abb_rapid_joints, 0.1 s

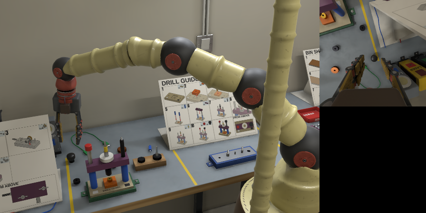R joints -46 43 17 46 1 67 -115, 590 591 134, 7 8 -99, 32 94 10, 52. Torso joints 173. Base. Camera -503 656 765, 83 -33 -44, -39 -92 -3
MoveAbsJ [-46.3,43.0,17.2,46.1,0.6,67.1,-114.9], vmax, fine, tool0;
g_MoveTo 51.7;
Set_torso [173.2];
Set_base [0.0,0.0,0.0];

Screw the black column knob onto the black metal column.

MoveAbsJ [-45.7,53.2,12.1,37.4,0.0,74.4,-114.9], vmax, fine, tool0;
